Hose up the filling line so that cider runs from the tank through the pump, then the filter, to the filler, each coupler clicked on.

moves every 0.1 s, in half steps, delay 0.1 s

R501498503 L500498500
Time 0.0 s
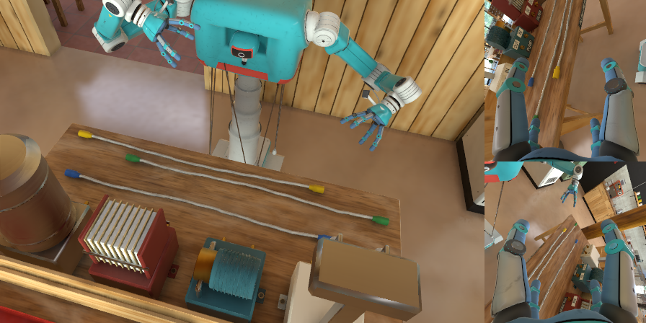C552 R465656480584550478485483403126t500427623i572500623m500572623r428500623e392683531 L611720458431558456448503585126t500573623i573500623m500427623r427500623e648725544

B504500501
B516500503
B530500506
R497502489 B542500509
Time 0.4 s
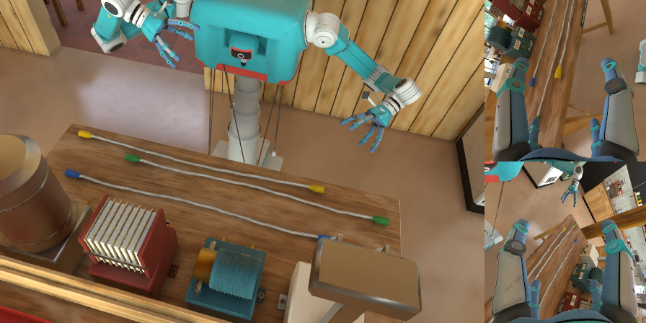C552 R464656477584550478485483403126t500427623i572500623m500572623r428500623e391684528 L610720454431557455448503585126t500573623i573500623m500427623r427500623e647725541

L498500495 B551501511
B556501513
R501496503 B557501511
B552501508
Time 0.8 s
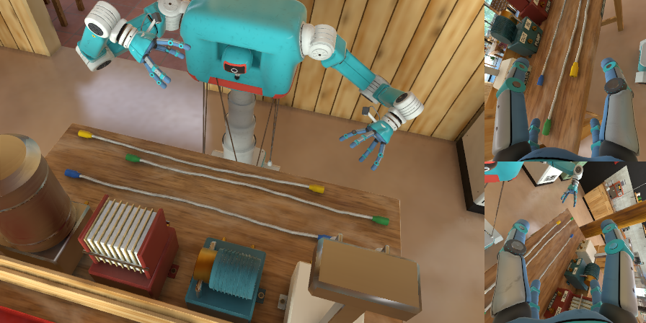C552 R460656452585550481488483402126t500427623i572500623m500572623r428500623e386684504 L607720435433558453445503583126t500573623i573500623m500427623r427500623e641725525

B545502506
B533502502
B518502496
hold
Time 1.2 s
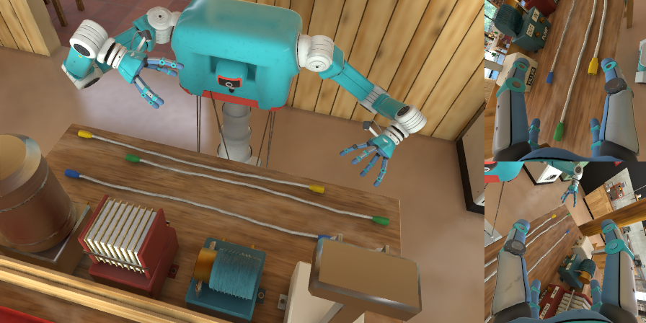C552 R458657434585550484491484402126t500427623i572500623m500572623r428500623e383683481 L605720421434558452443503582126t500573623i573500623m500427623r427500623e637725511

hold
hold
hold
hold
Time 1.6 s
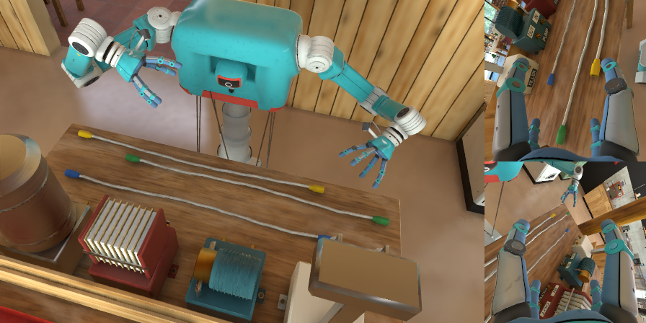C552 R457656435585550483490483402126t500427623i572500623m500572623r428500623e382683481 L604720420434558452443503582126t500573623i573500623m500427623r427500623e636725508

hold
hold
hold
hold
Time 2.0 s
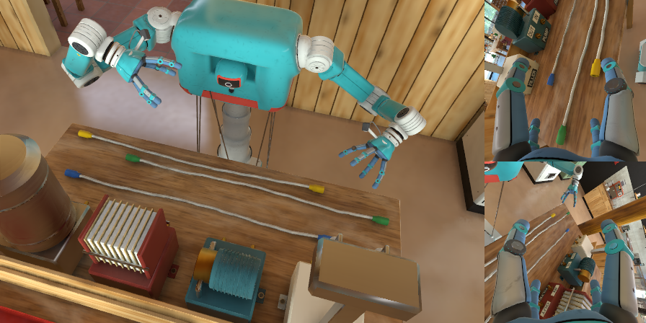C552 R457656435585550482490483402126t500427623i572500623m500572623r428500623e382683481 L604720420434558452443503582126t500573623i573500623m500427623r427500623e637725508

R483514511503508506500t500505500i495500500m500495500r505500500 L487498502502498492500t500495500i495500500m500505500r505500500 B500500500
R464530521505516512500t500512500i488500500m500488500r512500500 L476498507505496487500t500488500i488500500m500512500r512500500
R447544531507522517500 L468496510505496482500t500488500i488500500m500512500r512500500
R439554533509524521500t500510499i490500499m500490499r510500499 L467498507506496480500t500490500i489500500m500511500r511500500
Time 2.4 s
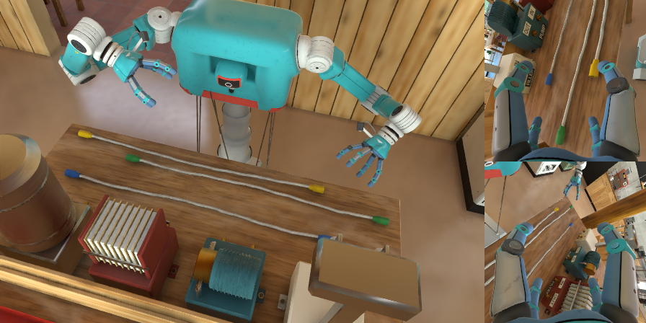C552 R452661437580555477483485403116t500435624i564500624m500564624r436500624e378684485 L601720420438563453442505581116t500565624i565500624m500435624r435500624e637724508

R436560534511526522500t500507499i490500499m500490499r510500499 L467498507507496479500t500494500i489500500m500511500r511500500
R436560534511528522500t500506500i489500500m500489500r511500500 L467498507508496481500t500495500i489500500m500511500r511500500
R436558536511528522500t500505500i488500500m500488500r512500500 L466498509508496481500t500495500i489500500m500511500r511500500
R438556535511528522500t500505500i487500500m500487500r513500500 L467498507506496480500t500494500i489500500m500511500r511500500
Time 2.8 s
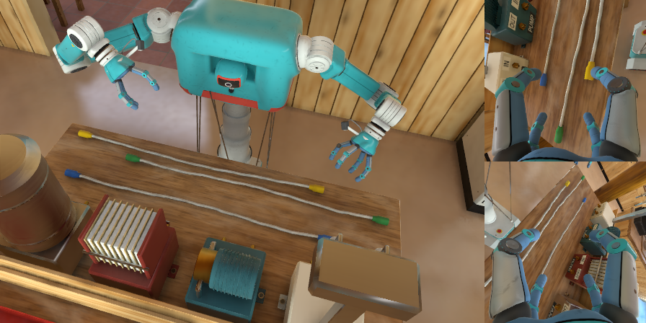C552 R440673444566568468467488406097t500444623i554500623m500554623r446500623e368685500 L594721422449573454441509580097t500557624i554500624m500446624r446500624e641719505

R439556533513528523500t500507500i488500500m500488500r512500500 L467498507506496480500t500493500i489500500m500511500r511500500
R439556533513528523500t500508500i488500500m500488500r512500500 L467500507508496481500t500492500i488500500m500512500r512500500
R442554532511526522500t500509500i495500500m500495500r505500500 L468500505508496481500t500491500i495500500m500505500r505500500
R443554531511526522500t500509500i495500500m500495500r505500500 L470500505506496480500t500491500i495500500m500505500r505500500
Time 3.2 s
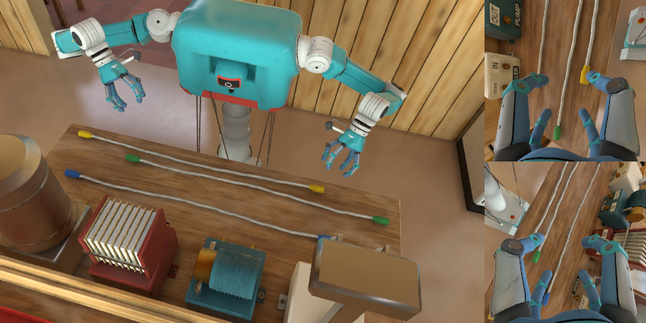C552 R424688452544582462447489416073t500453623i539500623m500539623r461500623e361684516 L586721423464583458440514579073t500547624i539500624m500461624r461500624e644712498

R446550530511528522500t500511500 L470502505506496480500t500490500i497500500m500503500r503500500
R448548529511528522500t500511498i481500495m500481495r519500495 L469502506508496481500t500495499i489500498m500511498r511500498
R446550528511526522500t500502500i499500500m500499500r501500500 L469504506508496481500t500480494i468500488m500532488r532500488
R443554531509524521500t500510498i487500497m500487497r513500497e496488550 L469506506506496480500t500494499i492500498m500508498r508500498
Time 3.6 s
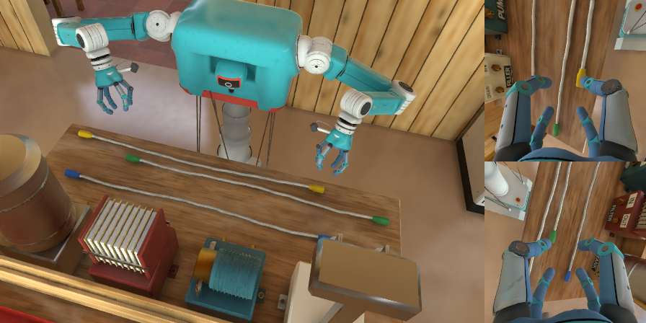C552 R412700458522590463433486427051t500465622i529500622m500529622r471500622e358680529 L580722424478589461440519578056t500537623i532500623m500468623r468500623e645703487

R438558535510524519500t500499501i508500502m500508502r492500502e495488561 L465508506506496480500t500501501i508500502m500492502r492500502
R433562537510524519500e498484560 L464510508508496481500
R434564535509524521500e500486550 L467514507508496481500
R435562533511526522500e501488537 L469514506508496481500
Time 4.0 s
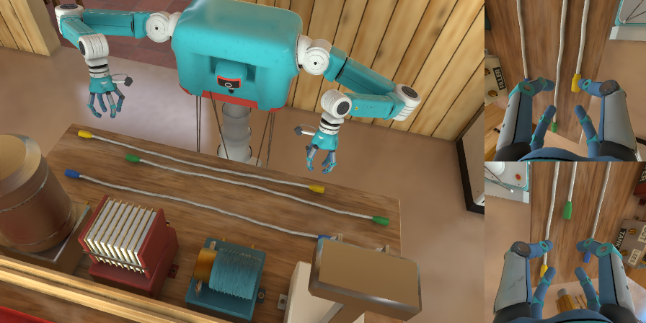C552 R399712465505594467424482437051t500467623i531500623m500531623r469500623e358677541 L574725426491593464441524577050t500534623i530500622m500470622r470500622e642696473

R439558533511526522500e502488526 L469514506507496483500e460498435
R445556532509526521500 L472514506505496482500e459498437
R456544524508520515500 L478512504506498485500e464498449
R468528517505514512500 L483508502504498488500e472494463
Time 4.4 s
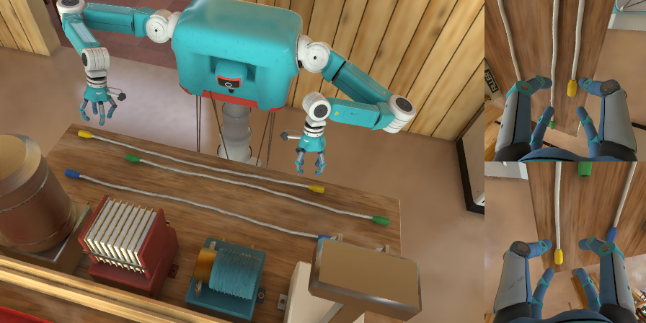C552 R386726472484596476417473452057t500465623i535500623m500535623r465500623e358675547 L568729427506595469442529576057t500535623i535500623m500465623r465500623e633696458

R482516513502510508500 L489506503504500493500e481496476
R492506507503504504500 L494500503502500496500e493492487
Le498488495
R500498500500500500500 L499498502
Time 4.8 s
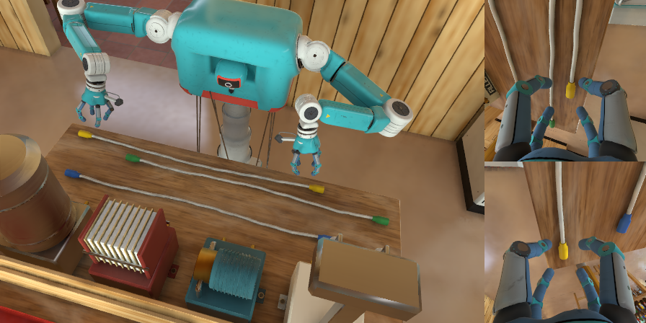C552 R380730474476595480415470457057t500465623i535500623m500535623r465500623e358675548 L565730427512595471443531576057t500535623i535500623m500465623r465500623e628694452

Le500492500
hold
hold
hold
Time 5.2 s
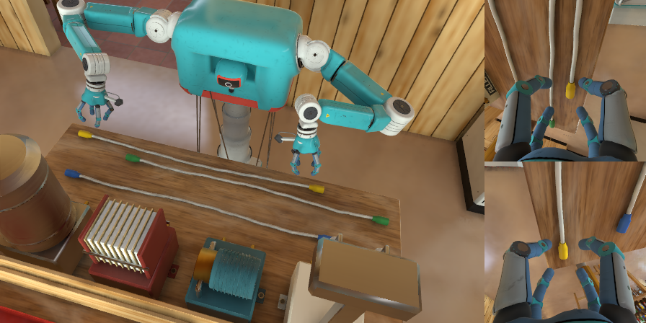C552 R380730474476595480415470457057t500465623i535500623m500535623r465500623e358675548 L565730427512595471443530576057t500535623i535500623m500465623r465500623e629692452

hold
hold
R501496503 L502496501
hold
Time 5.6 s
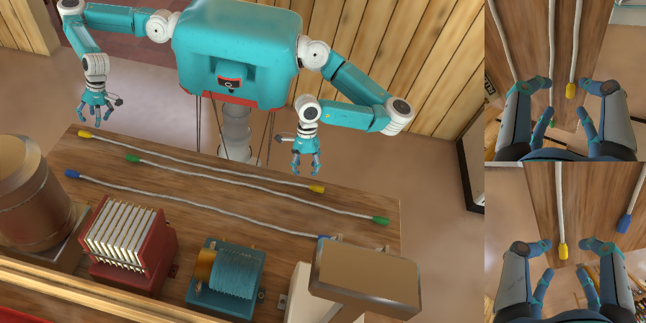C552 R380730474476595480415470457057t500465623i535500623m500535623r465500623e358675548 L565730427512595471443530576057t500535623i535500623m500465623r465500623e629692452

L501496503
R500496500
hold
R497500501 L503500499
R486512501500498500500 L515512497501502498500e518486514
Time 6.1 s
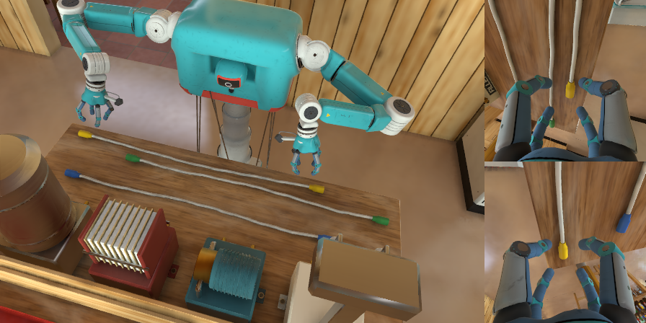C552 R380730474476595480415470457057t500465623i535500623m500535623r465500623e358675548 L565730427512595471443530576057t500535623i535500623m500465623r465500623e629692452

R472526501500496500500 L528528494501504498500e528482528
R461536502500496500500 L538540493500506500500
R459542501500494500500 L541546490500506500500
R469538499 L534542491500504500500
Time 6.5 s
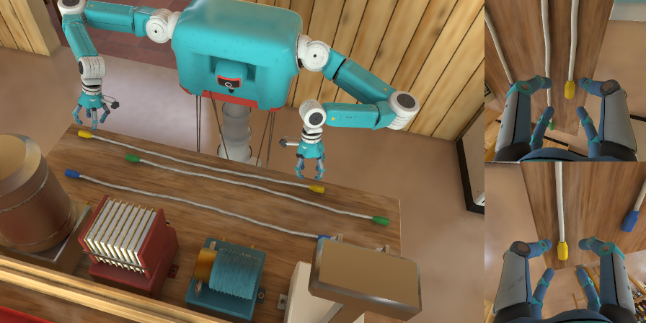C552 R376734474477595480416470456057t500465623i535500623m500535623r465500623e358675551 L569734426512595471445531577057t500535623i535500623m500465623r465500623e634689458

R478532499 L522534493
R487530500 L512530495
R494528499 L506530497
R496528498499498502500 L504530497
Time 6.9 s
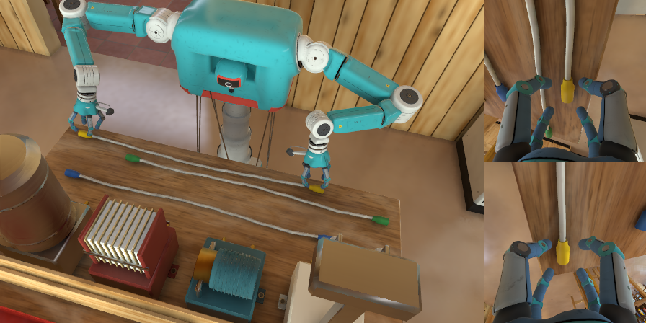C552 R370744474477595479416470454057t500465623i535500623m500535623r465500623e359678552 L576744424512595471446531579057t500535623i535500623m500465623r465500623e638690463

R496526498t500504500i496500500m500496500r504500500 L501526498t500495500i495500500m500505500r505500500
R498516499500500500500t500505500i495500500m500495500r505500500 L500516500
Ri495500500m500495500r505500500 L500506500t500495500i495500500m500505500r505500500
R501500503t500505500i495500500m500495500r505500500 Lt500495500i495500500m500505500r505500500
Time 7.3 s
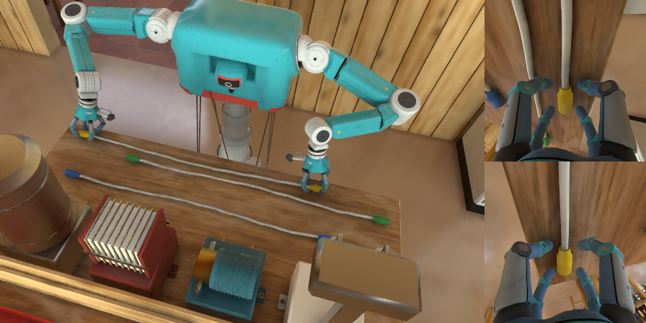C552 R369749473477595479417470453052t500468623i533500623m500533623r467500623e359683552 L576750423512595471447531579051t500532623i532500623m500468623r468500623e637693464

R502500501t500505500i495500500m500495500r505500500 L502502501t500495500i495500500m500505500r505500500
R502500501i495500500m500495500r505500500 Lt500495500i495500500m500505500r505500500
R500500500t500505500i495500500m500495500r505500500 L500502500t500495500i495500500m500505500r505500500
R500500500t500505500i495500500m500495500r505500500 Lt500495500i495500500m500505500r505500500
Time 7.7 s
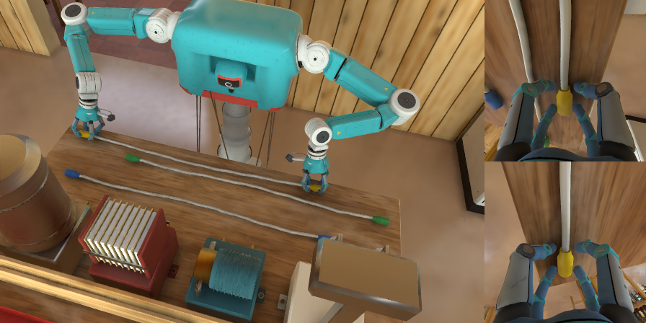C552 R369750474477595479417470454041t500473623i527500623m500527623r473500623e359683552 L576751424512595471446530579039t500526623i527500623m500473623r473500623e637693464

Ri495500500m500495500r505500500 L500500500t500496501i495500500m500506500r505500500
Rt500504500i495500500m500495500r505500500 Lt500496501i494500500m500501500r503500500
Rt500505500i495500500m500499500r501500500 Lt500495500i494500499r500500499
Ri495500500 Lt500494499i494500499r500500499
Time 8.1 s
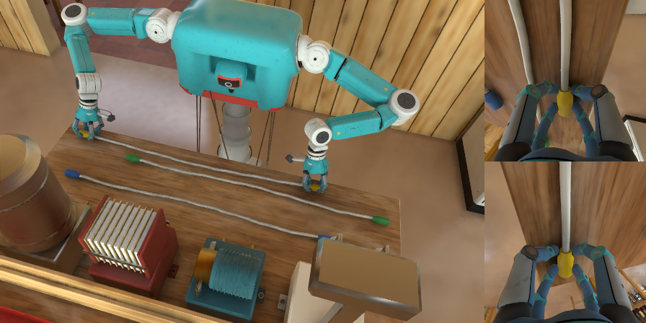C552 R369750473477595479417470454032t500478623i522500623m500523624r477500624e359684552 L576751423512595471446531579030t500520623i521500623m500477624r477500624e637694464

Rt500505500i499500500m500500499r500500499 L500500500t500491496i487500494m500516494r515500494
Rt500508496i487500494m500484494r516500494 Lt500476484i466500476m500538475r537500476
R499500502t500524484i465500475m500462475r537500475 Lt500465469i454500452m500549452r548500454
Rt500535469i454500451m500452452r547500453 Lt500463464i454500445m500549444r548500447
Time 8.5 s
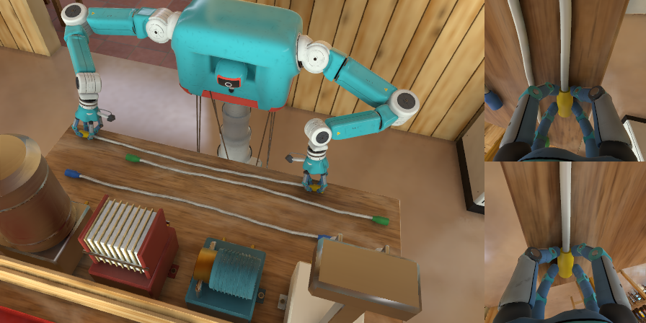C552 R369750473477595479417470454028t500482623i520500623m500523623r478500623e359684552 L576751423512595471446531579025t500517623i518500623m500478623r479500622e637694464

Rt500536466i454500445m500451443r548500445 Lt500464466i455500447
Rt500534468i455500447 Li455500449
Rt500534468m500451445 Lt500465467
R503488499500498500500 L499488502500506500500
